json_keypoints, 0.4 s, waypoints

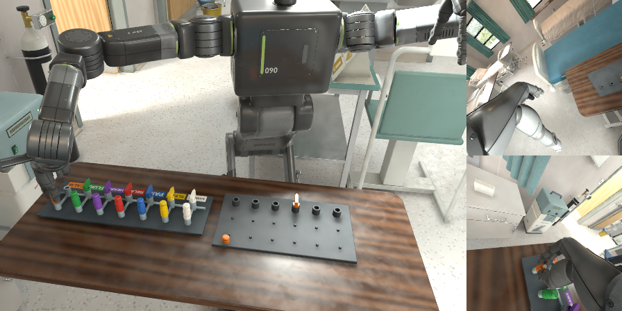R 382 -587 922, 0 -1 -100, -84 -54 1, 7, tips 14 36 124, 24 58 125, 6 58 125, -9 41 57, -21 40 53. L 354 268 1226, 0 0 -100, -100 0 0, 96, tips 15 12 123, 21 -106 124, 4 -106 125, -13 -107 122, -28 -104 102. Base. Camera 1052 -239 1476, -82 8 -57, 9 100 0
{"right": {"points": [382.8, -585.9, 1042.3, 393.9, -579.6, 922.2, 371.0, -594.4, 922.4], "thumb": [13.9, 35.6, 123.9], "index": [23.6, 57.6, 124.8], "middle": [6.3, 58.0, 124.8], "ring": [-9.5, 40.8, 57.4], "little": [-21.0, 39.6, 52.7]}, "left": {"points": [353.9, 267.8, 1345.6, 295.7, 267.9, 1225.7, 411.7, 268.0, 1225.6], "thumb": [15.1, 12.0, 123.1], "index": [21.1, -105.7, 124.2], "middle": [4.0, -106.2, 125.3], "ring": [-12.5, -106.9, 121.6], "little": [-28.1, -104.4, 102.2]}, "base": [0.0, 0.0, 0.000]}

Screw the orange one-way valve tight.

{"right": {"points": [383.2, -587.0, 1040.4, 391.6, -590.6, 920.4, 373.2, -582.7, 920.5], "thumb": [18.1, 51.5, 118.9], "index": [22.1, 50.5, 122.2], "middle": [6.0, 51.6, 121.9], "ring": [-9.9, 42.9, 55.9], "little": [-20.9, 40.3, 51.7]}, "left": {"points": [353.7, 267.5, 1345.8, 295.6, 267.5, 1225.8, 411.6, 267.7, 1225.8]}}
